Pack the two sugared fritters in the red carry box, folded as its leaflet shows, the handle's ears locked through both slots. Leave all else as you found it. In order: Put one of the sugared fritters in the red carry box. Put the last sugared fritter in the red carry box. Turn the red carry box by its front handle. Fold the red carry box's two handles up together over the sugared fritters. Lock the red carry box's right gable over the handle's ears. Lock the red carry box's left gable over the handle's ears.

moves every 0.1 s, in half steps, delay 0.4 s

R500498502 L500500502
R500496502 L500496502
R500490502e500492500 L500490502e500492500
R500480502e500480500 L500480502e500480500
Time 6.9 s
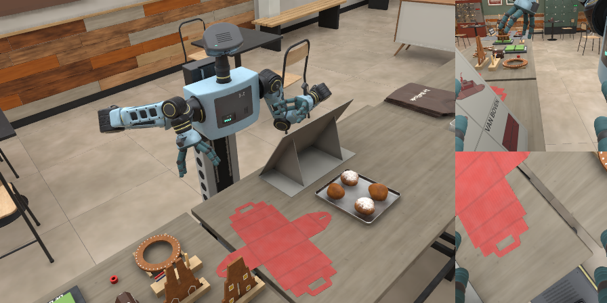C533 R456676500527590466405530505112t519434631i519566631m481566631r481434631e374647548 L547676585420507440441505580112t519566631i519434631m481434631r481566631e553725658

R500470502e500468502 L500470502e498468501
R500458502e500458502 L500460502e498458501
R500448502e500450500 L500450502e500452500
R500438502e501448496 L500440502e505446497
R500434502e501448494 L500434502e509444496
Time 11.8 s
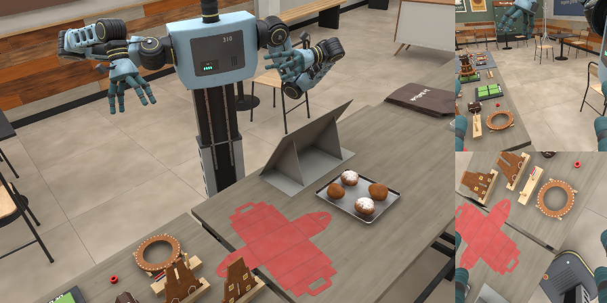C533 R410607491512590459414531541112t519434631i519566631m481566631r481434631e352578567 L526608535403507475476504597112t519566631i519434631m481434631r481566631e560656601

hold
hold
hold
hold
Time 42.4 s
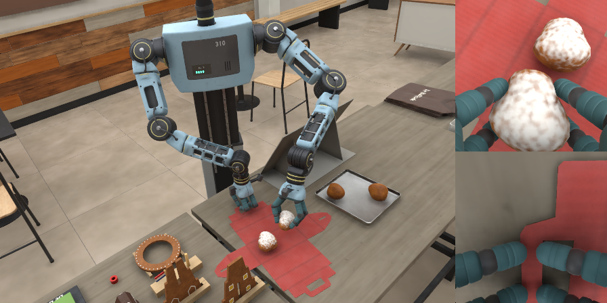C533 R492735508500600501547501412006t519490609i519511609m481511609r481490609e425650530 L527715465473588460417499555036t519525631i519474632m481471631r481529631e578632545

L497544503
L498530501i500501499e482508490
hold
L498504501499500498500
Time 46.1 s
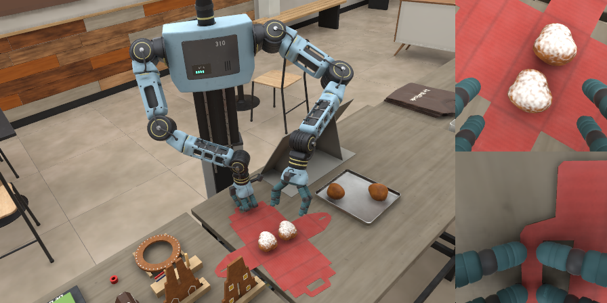C533 R492735508500600501547501412006t519490609i519511609m481511609r481490609e425650530 L529702469474588460417500555086t519551631i519449631m481449631r481551632e585626549

Li500498500
hold
Lt500494500i500507500m500506500r500495500
R491498502500496500500 L500502500502498500500t500488500i500512500m500512500r500488500
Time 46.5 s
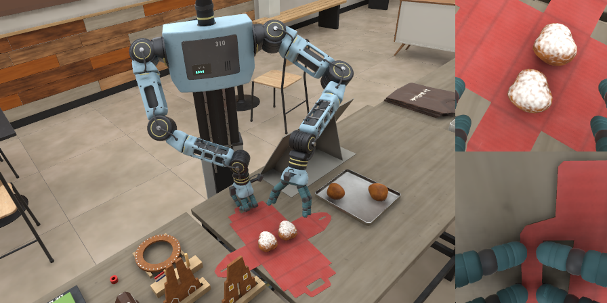C533 R492735508500600501547501412006t519490609i519511609m481511609r481490609e425650530 L529702469474588460417500555112t519566631i519435631m481435631r481565631e585626549

R485498503500494500500 L503504497504494499500i500512500m500512500
R474498504500488500500 L508506494509490498500t500490500i500511500m500511500r500489500
R465498502500484500500 L510506492511488496500t500489500i500511500m500511500r500490500e490498479
R449498496500478500500 L515510489514486495500t500489498i500511497m500511497r500489498
R441498490500476500500e446492483 L515512487516484493500t500490492i500511491m500511491r500490493
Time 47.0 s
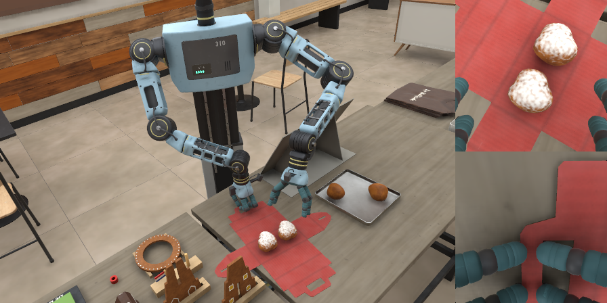C533 R491735508500600501548501412006t519490609i519511609m481511609r481490609e424650529 L530703469474588461416499554096t519556632i519444631m481444631r481556632e584626549

R440498486500476500500 L518514486516482493500t500487485i500514485m500514485r500488487
R444498483500478500500 L517514488518480494500t500485483i500515483m500515483r500484483
R455498483500484502500 L517514490516480493500t500488486i500512486m500512486r500486485
R466498488500488502500 L516514492516482493500t500491491i500509490m500509490r500490489
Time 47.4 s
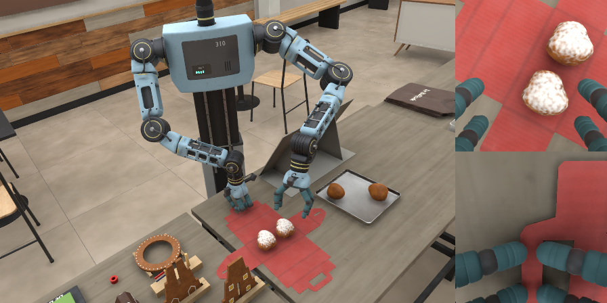C533 R484735507500600501558501418006t519490609i519512609m481511609r481490609e416650528 L533704467479591466412498547070t519543629i519457629m481457629r481544630e582626546

R479498493 L511510496512488494500t500493495i500508494m500508494r500492493
Lt500499500i500502499m500502499r500498499
Lt500499500i500502499m500502499r500498499
Lt500499499r500500499
